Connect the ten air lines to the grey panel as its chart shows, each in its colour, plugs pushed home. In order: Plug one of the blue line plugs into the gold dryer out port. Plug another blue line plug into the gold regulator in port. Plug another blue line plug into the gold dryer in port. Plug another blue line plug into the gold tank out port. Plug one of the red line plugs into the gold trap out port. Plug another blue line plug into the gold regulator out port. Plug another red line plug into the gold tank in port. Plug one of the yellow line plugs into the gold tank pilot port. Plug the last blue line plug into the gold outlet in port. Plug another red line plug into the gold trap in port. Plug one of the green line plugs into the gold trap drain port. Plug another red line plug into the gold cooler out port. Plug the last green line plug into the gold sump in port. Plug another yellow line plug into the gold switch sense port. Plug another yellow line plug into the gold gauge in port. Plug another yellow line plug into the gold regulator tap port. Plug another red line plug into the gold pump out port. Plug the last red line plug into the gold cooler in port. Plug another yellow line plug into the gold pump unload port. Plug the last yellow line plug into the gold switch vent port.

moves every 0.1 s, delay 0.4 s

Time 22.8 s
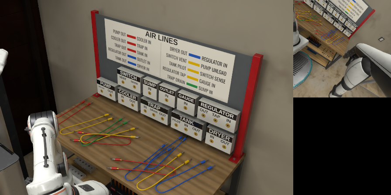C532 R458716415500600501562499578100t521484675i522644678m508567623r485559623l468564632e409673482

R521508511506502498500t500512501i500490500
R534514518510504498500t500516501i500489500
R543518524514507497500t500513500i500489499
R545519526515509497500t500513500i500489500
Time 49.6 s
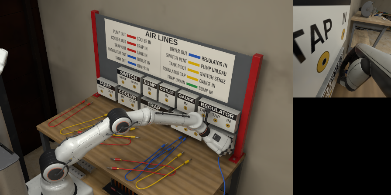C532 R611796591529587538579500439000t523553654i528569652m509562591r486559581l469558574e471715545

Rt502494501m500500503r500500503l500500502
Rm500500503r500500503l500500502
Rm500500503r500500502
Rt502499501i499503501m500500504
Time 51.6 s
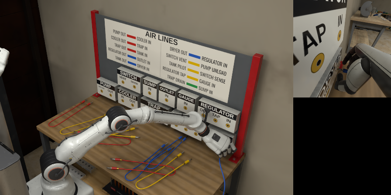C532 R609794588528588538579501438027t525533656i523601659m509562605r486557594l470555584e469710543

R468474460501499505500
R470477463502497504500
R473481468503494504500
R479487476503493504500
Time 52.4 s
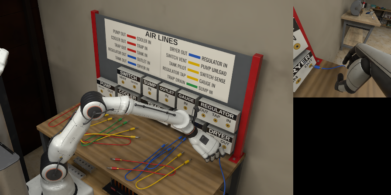C532 R583774557520589540579510439023t524536655i524597656m509562605r486557594l470555584e445681526

R504509506503491498500
R506512510503491497500
R508515512502491496500
R511518515502491496500
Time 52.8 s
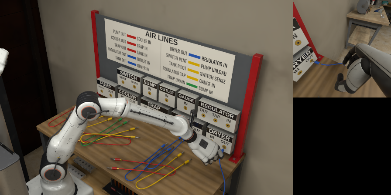C532 R579773553513587547586514450023t524536655i524597656m509562605r486557594l470555584e443679522

R515521520501491495500
R519527526501491495500
R523532532501492494500
R525535534501493495500
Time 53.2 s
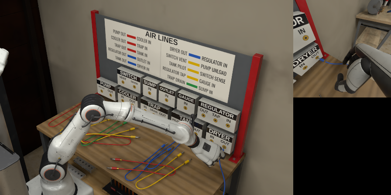C532 R582778558509585552592512464023t524536655i524597656m509562605r486557594l470555584e448682521

R526533534500494495500
R522527528501496496500
R515519521501498497500
R507509512
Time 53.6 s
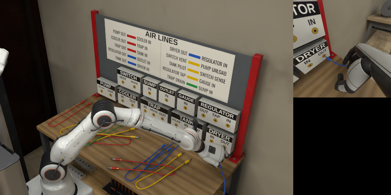C532 R590790568507584553597506477023t524536655i524597656m509562605r486557594l470555584e459692524

Rm500500501
hold
R500499502
hold
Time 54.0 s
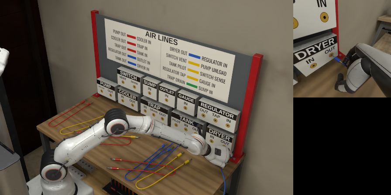C532 R599802580506584554599502485023t524536655i524597656m509562605r486557594l470555584e470705529

R499499501
hold
hold
Rm499500502
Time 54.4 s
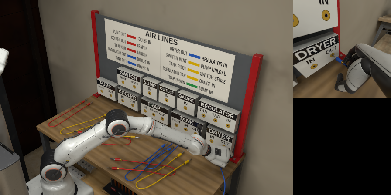C532 R600803581508584554599501484022t524536655i524597656m509562605r486557594l470555584e471706529

hold
hold
Rm500501501
hold
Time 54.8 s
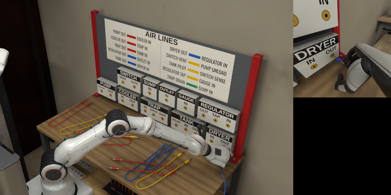C532 R600803581508584554599501484022t524536655i524597656m509562605r486557594l470555584e470706529

hold
hold
hold
hold
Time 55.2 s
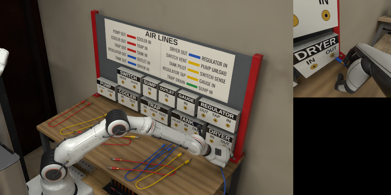C532 R600803581508584554599501484022t524536655i524597656m508561606r486557594l470555584e470706529

hold
Rm501501501
hold
hold
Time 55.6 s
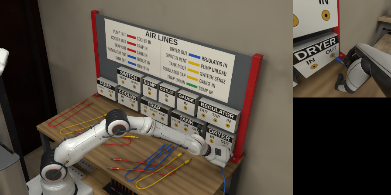C532 R600803581508584554599501484022t524536655i524597656m508562605r486557594l470555584e470706529

hold
hold
Rm499500501
hold
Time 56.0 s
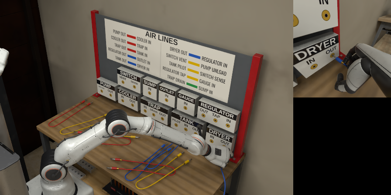C532 R600803581508584554599501484023t524536655i524597656m509562605r486557594l470555584e470706529

hold
hold
hold
hold
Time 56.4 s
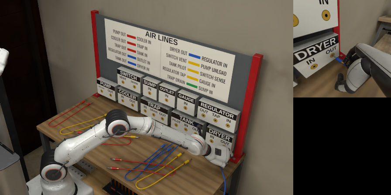C532 R600803581508584554599501484023t524536655i524597656m509562605r486557594l470555584e471706529

hold
hold
Rm500500501
hold
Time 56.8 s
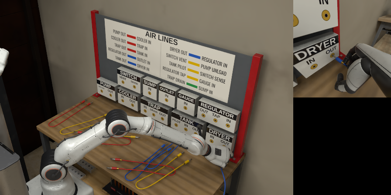C532 R600803581508584554599501484023t524536655i524597656m509562606r486557594l470555584e470706529

hold
hold
hold
hold
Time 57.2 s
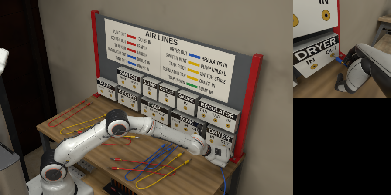C532 R600803581508584554599501484023t524536655i524597656m509562606r486557594l470555584e470706529

hold
hold
hold
hold
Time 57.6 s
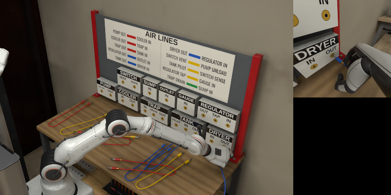C532 R600803581508584554599501484023t524536655i524597656m509562606r486557594l470555584e470706529

hold
hold
R501498502500502500500
R504497503500505500500
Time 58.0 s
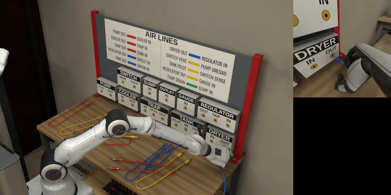C532 R600803581508584554599501484023t524536655i524597656m509562606r486557594l470555584e470706529

R504497503499507500500
R502498502499507500500
R501498502499506500500
R500498501499505500500
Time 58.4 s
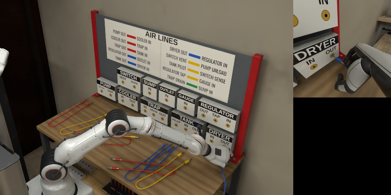C532 R601803581508584554598501483023t524536655i524597656m509562606r486557594l470555584e470706529

R500498501499505500500
R500498502500505500500
R500499502500505500500
R500498501499505500500
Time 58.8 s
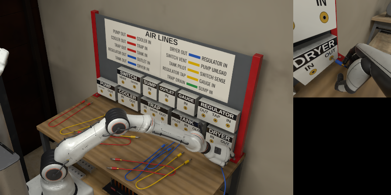C532 R603803582513584552596501473023t524536655i524597656m509562606r486557594l470555584e470706532

R500498501499505500500
R501498501499505500500
R500499502499505500500m500499500
R500498502499505500500m500499500
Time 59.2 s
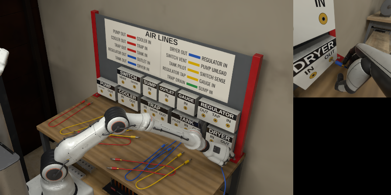C532 R603802582517584551594502466023t524536655i524597656m509562606r486557594l470555584e469705533

R500498502499506500500m500500499
R501497501499507500500m500501500
R502497502499509500500
R503495503499511500500
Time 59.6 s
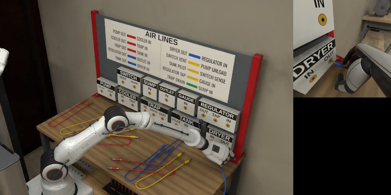C532 R604802582521585549591501459022t524536655i524597656m509562606r486557594l470555584e468705535

R505493504499508500500
R506491504499504499500
R503494503
R500497501
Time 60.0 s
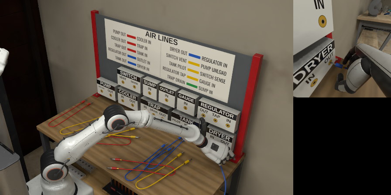C532 R605801583525585545586501450023t524536655i524597656m509562605r486557594l470555584e468705537

hold
hold
hold
hold
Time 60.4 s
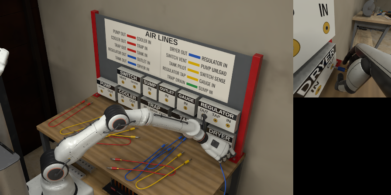C532 R607799584529586542582500443023t524536655i524597656m509562606r486557594l470555584e468707540

Rt500504500i500497500
Rt501505500i501495500
hold
Rt500503500i500495500
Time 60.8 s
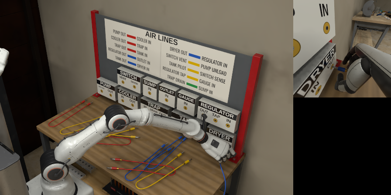C532 R607799584529586542582500443023t524536655i524597656m509562606r486557594l470555584e468707540

Ri500495500
Ri500495500
Rt500502500i501495500
Rt500503500i500495500
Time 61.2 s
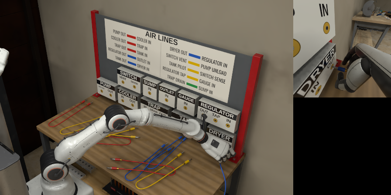C532 R607799584529586542582500443017t524540655i524594656m509562606r486557594l470555584e468707540

Rt500504500i500495500
Rt500504500i500495500
Rt500504500i501495500
Rt500504500i501495500
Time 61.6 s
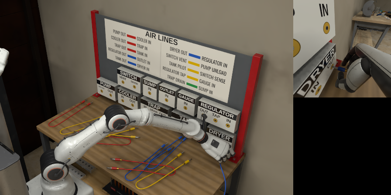C532 R607799584529586542582500443012t524542655i525589657m509562605r486557594l470555584e468707540

Rt500504500i501495500
Rt500500499i500499499
Rt501505497i501494496m500500498r500500498l501500498
Rt502511494i502489493m500499495r500500496l501501496
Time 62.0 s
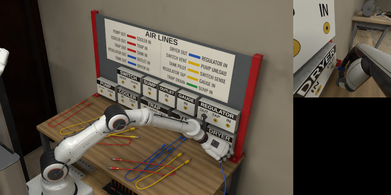C532 R607799584529586542582500443004t524547655i525583657m509562605r486557594l470555584e468707540

Rt502514493i503486492r500500496
R499498500i502487493m500500495r500500496l501501496
Rt502514494i502486493m500500495r500500496l501501497
Rr500500496l501501497
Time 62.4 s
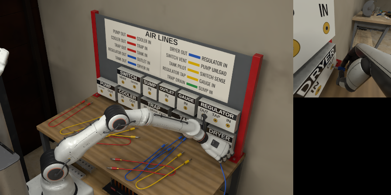C532 R608799584529586542582500443002t524548655i526581657m509562605r486557594l470555584e468707540

Rm500500496r499501496l500501497
Rm500500496r499501496l500501497
hold
Rm500500496r500501496l500501497
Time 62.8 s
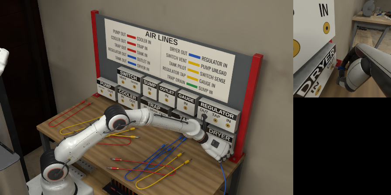C532 R608799584529586542582500443000t524550654i526579656m509562598r486557588l470557579e468707540

hold
Rm500501497r500502497l500501498
hold
Rm500502499r499502499
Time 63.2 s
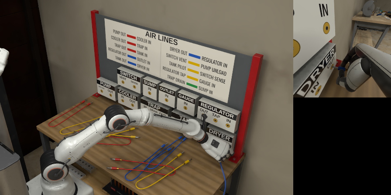C532 R608799584529586542582500443000t525550654i526579656m509562594r486558584l470558575e468707540

hold
hold
hold
hold
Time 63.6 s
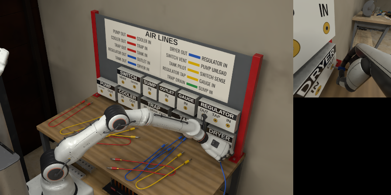C532 R608799584529586542582500443000t525550654i526579656m509562590r486559580l469559573e468707540

hold
hold
hold
hold
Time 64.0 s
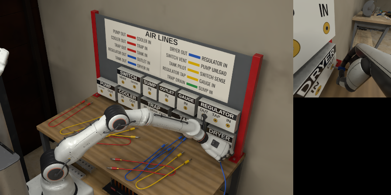C532 R608799584529586542582500443000t525550654i526579656m509564589r485560580l469560573e468707540

hold
hold
hold
hold
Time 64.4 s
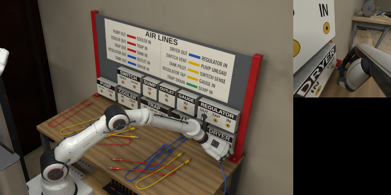C532 R608799584529586542582500443000t525550654i526579656m509564589r485560580l469560573e468707540

hold
hold
hold
hold
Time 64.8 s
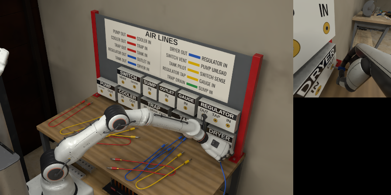C532 R608799584529586542582500443000t525550654i526579656m509564589r485560580l469560573e468707540

hold
hold
hold
hold
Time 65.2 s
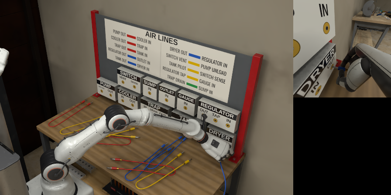C532 R608799584529586542582500443000t525550654i526579656m509564589r485560580l469560573e468707540

hold
hold
hold
R493499493500501501500
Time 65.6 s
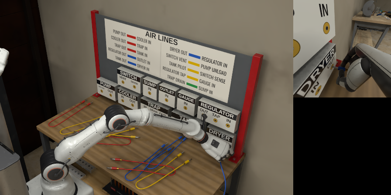C532 R608799584529586542582500443000t525550654i526579656m509564589r485560580l469560573e468707540

R487499484499502502500
R480495473499503503500
R475489467499503504500
R474474464502504502500
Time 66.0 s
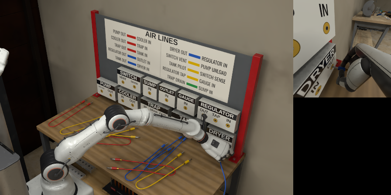C532 R608799584529586542582500443000t525550654i526579656m509564589r485560580l469560573e468707540

R477460466504504499500
R480449469507505495500
R482443472510505493500
R483440475512505492500
